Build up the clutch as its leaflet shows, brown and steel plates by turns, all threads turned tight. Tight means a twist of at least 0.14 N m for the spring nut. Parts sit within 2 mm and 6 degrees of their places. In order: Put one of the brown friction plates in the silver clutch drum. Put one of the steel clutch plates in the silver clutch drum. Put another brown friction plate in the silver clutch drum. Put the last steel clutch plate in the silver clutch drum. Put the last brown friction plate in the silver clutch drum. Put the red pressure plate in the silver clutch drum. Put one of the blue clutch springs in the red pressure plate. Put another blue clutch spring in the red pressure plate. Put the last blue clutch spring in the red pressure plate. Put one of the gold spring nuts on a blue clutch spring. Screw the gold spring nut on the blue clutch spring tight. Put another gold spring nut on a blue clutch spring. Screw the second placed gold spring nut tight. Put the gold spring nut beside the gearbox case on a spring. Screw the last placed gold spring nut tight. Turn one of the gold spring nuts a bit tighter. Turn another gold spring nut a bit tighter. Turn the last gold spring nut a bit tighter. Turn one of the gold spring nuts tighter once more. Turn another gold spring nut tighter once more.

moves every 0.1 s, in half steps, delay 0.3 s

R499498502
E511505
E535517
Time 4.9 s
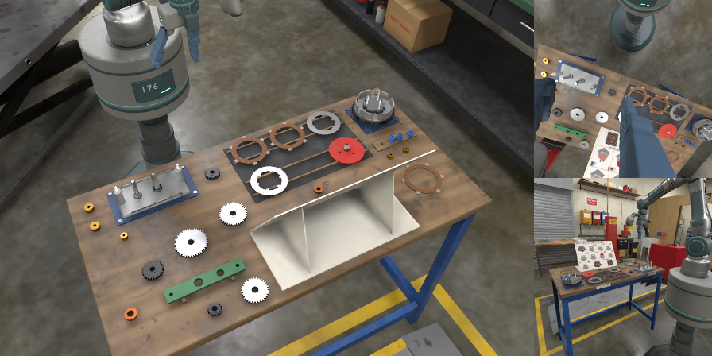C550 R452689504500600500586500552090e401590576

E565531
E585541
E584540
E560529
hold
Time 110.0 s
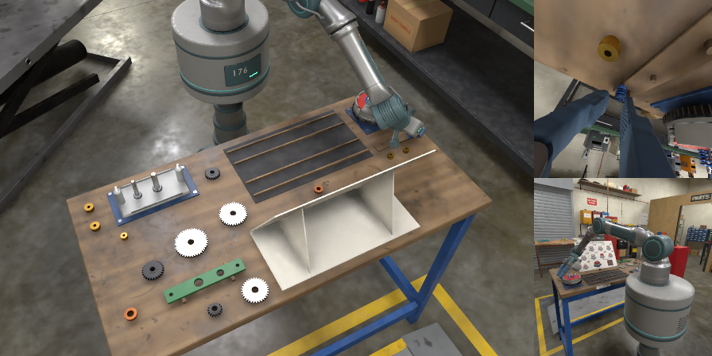C550 R613768521549571550428500569024e528666545

hold
hold
hold
hold
hold
R496476501
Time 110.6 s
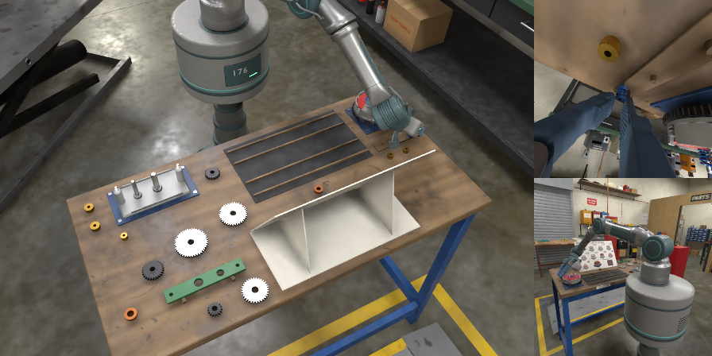C550 R613768521549571551428500569015e528667544

R494448503497504500500
R489418511499520499500
R476412521500538500500
R469424525501552499500
R466442527501558498500
R464460527503558499500
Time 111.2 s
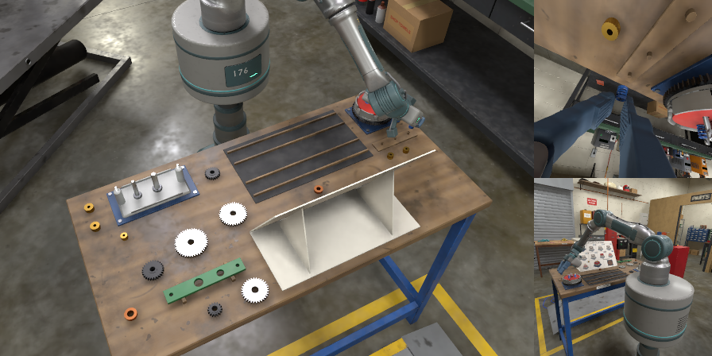C550 R612756522555571544436501577015e526655547

R463472527502558501500
R464484526502558501500
R464492525500556500500
R466498523500552500500
R468504520500548500500
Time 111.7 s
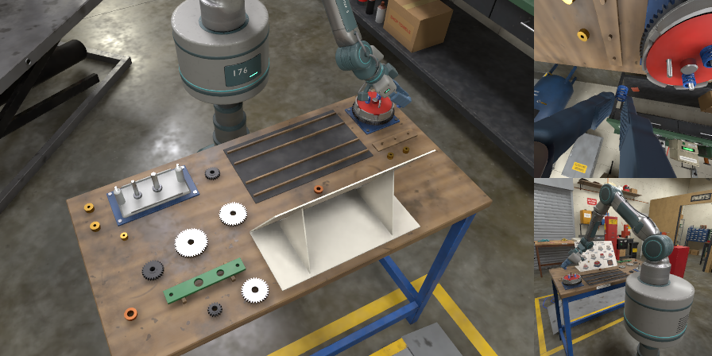C550 R603744529570570510486500599015e516624561

R470506519502544500500
R474506515502538498500
R480502510499528498500
R489500504500514500500
hold
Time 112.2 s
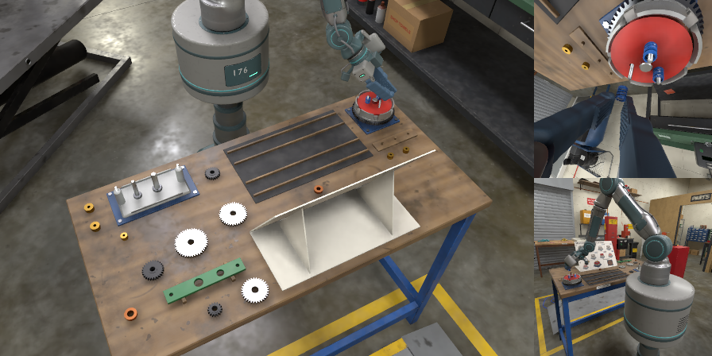C550 R595745534568570478531500595015e516615574

hold
hold
hold
R498508501498502501500
R499520503
R499528503
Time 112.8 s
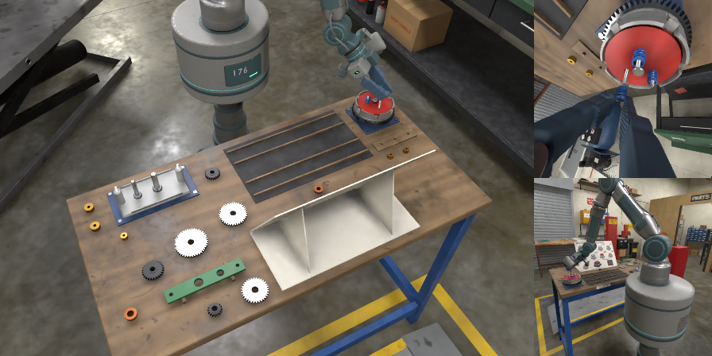C550 R593746535565570472539499592015e517614577

R496530502
R496524502
R496516502
hold
R498500501
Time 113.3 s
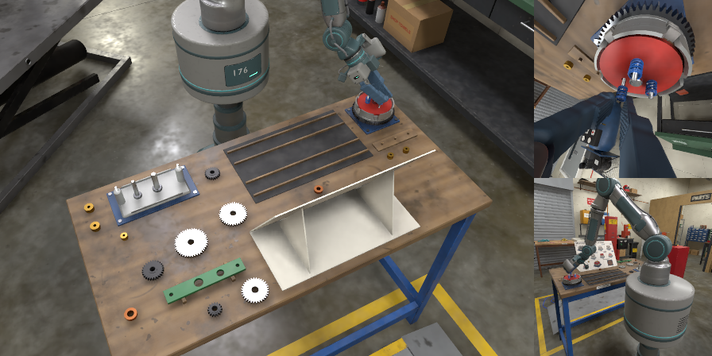C550 R593752535565570471540500592015e521618575

hold
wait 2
R496496500500500500510
R496496500500500500505
hold
hold
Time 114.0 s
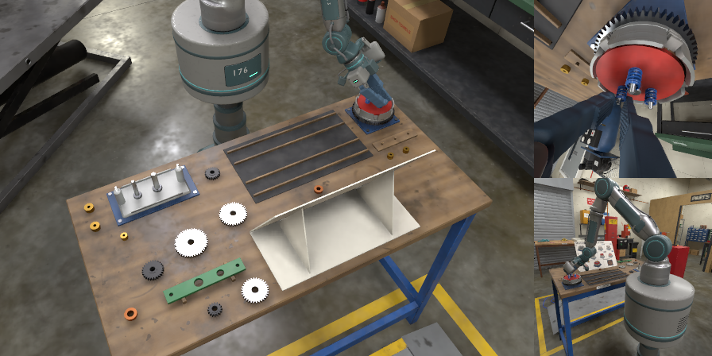C550 R593754535565570471540500592015e522620574

hold
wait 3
R496476502
R497454503
R497448499500498500500
R498460495500496500507
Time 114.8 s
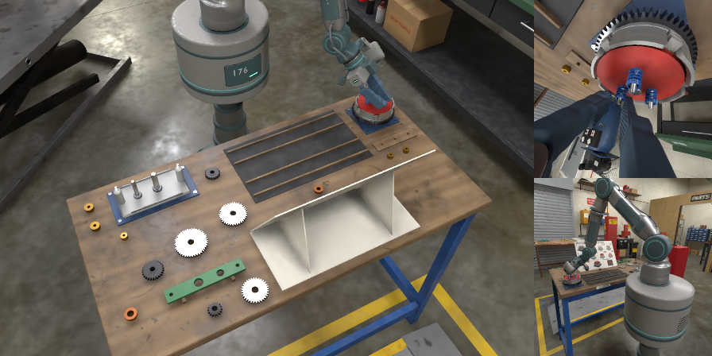C550 R593754535565571471540500592020e522620574

R499476483500492500500
R499490472500486500500
R501510452500478500500
R502526434499468498500
R501536420501460498500
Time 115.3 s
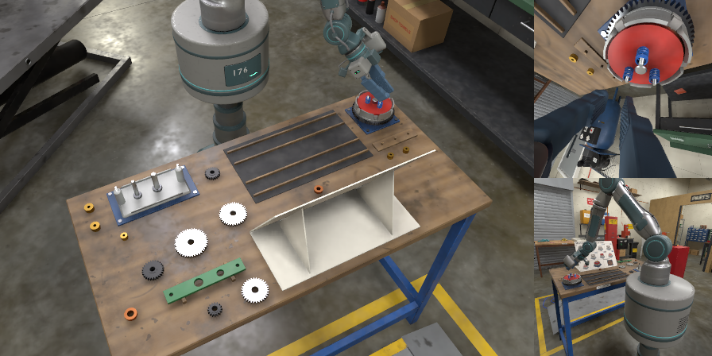C550 R593744534566571473537501593027e516614576

R499540414501456498500
R498542411500454498500
R498544412498454498500
R495538428498462500500
R495526449500474500500
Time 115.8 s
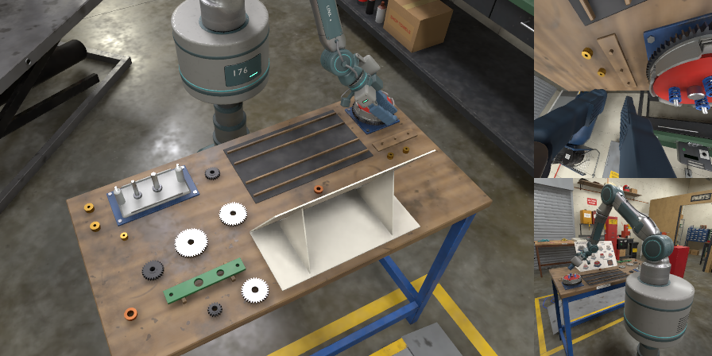C550 R595752515571570495507500600027e514626557

R498510475498488500500
R497502493498496500500
hold
hold
hold
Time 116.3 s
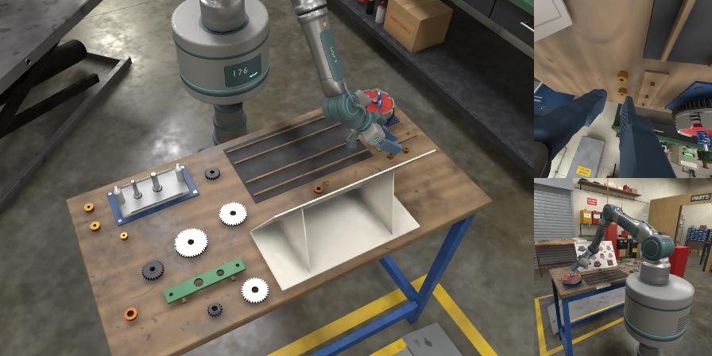C550 R594761498570569517477500597027e512646541

R505514503
R511528505
R509536504
R505532503
R501524502
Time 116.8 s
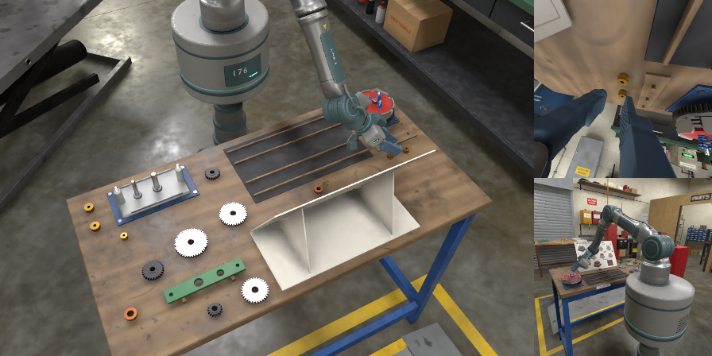C550 R595763498570569517477500597027e512647541

R500514502
R498506501
hold
hold
R498496501500500500473
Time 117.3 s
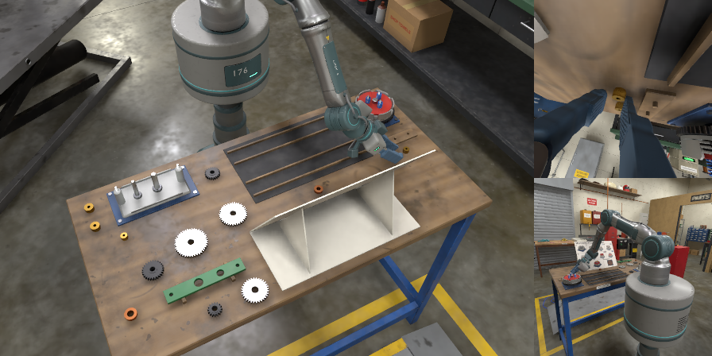C550 R596771498570569517477500597027e515653539

hold
hold
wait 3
R499468504500502500500
R498438510500504500500
R496420536500512500500
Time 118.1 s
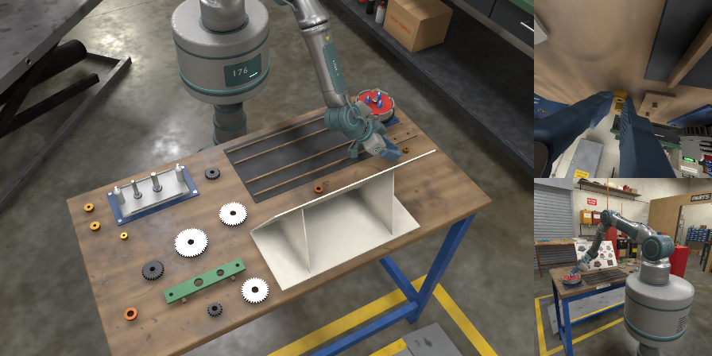C550 R596771498570569517477500597018e515653539

R496420563500522500500
R496426585500530500500
R493436596500534500500
R493452602500536500500
R491468602500536500500
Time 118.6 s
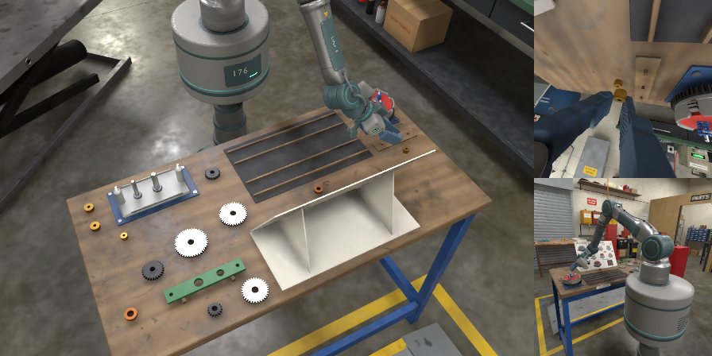C550 R596756505572569509487500599018e513637547

R492486599502536500500
R492498594502536500500
R491506584500532500500
R491506565500526500500
R493504542500518500500
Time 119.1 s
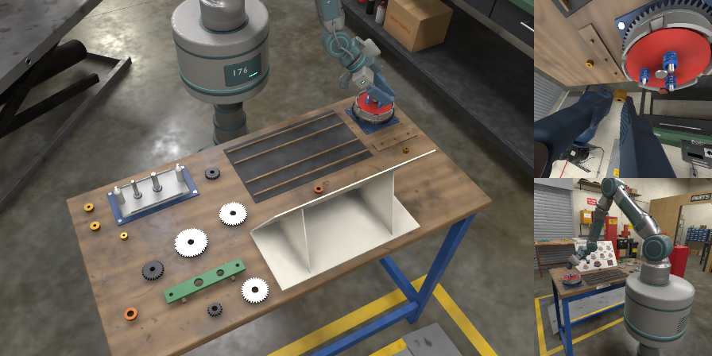C550 R594745532570569485521501598018e514616571

hold
R497498503
hold
hold
hold
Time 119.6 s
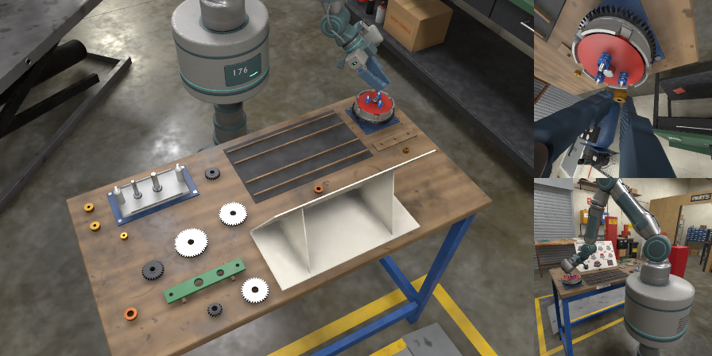C550 R593747547565570470540501592018e520613583

R498500501
R499504498502500499500
R500506496
R498506496
R497508499
R498508501500500500500
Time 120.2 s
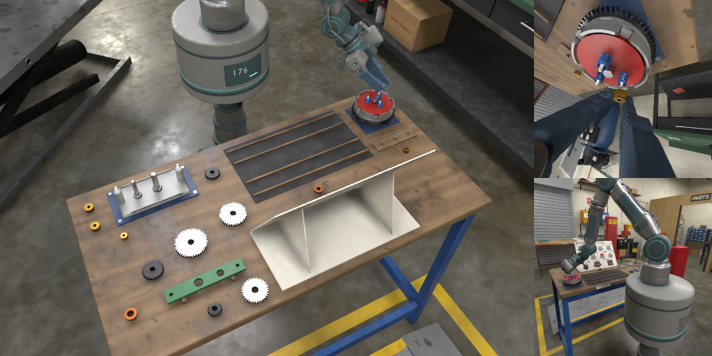C550 R593747547566570471540500592018e520614582

R498506501
R498502501
R498496501
hold
hold
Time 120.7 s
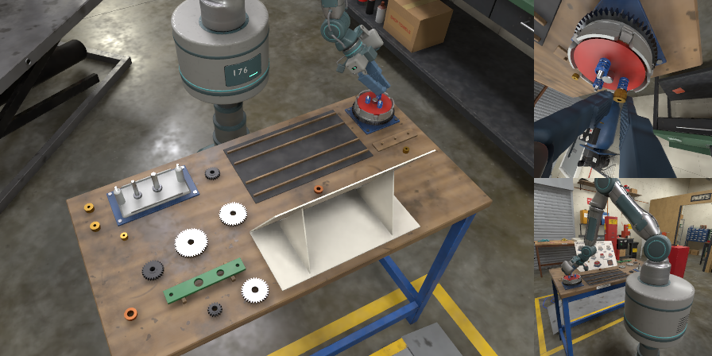C550 R593750546566570472540500592018e522616581

hold
hold
hold
R498496501500500500510
R498496501500500500508
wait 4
R496500502502500504500
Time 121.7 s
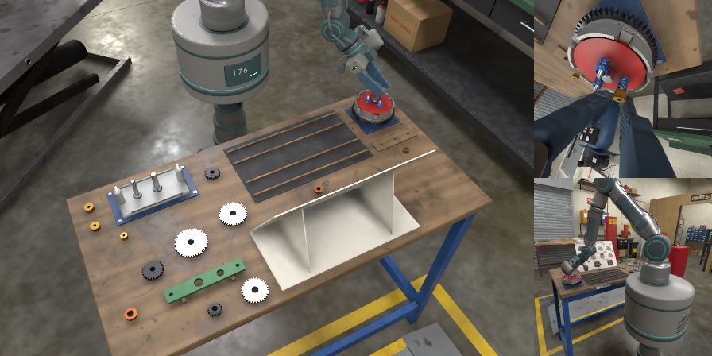C550 R593750546565570472540500592025e522615581

R495502504504500514500
R495504504507500525500
R492506508511500541500
R488506503513502547500
R491504504514502540500
R492504506516500532500
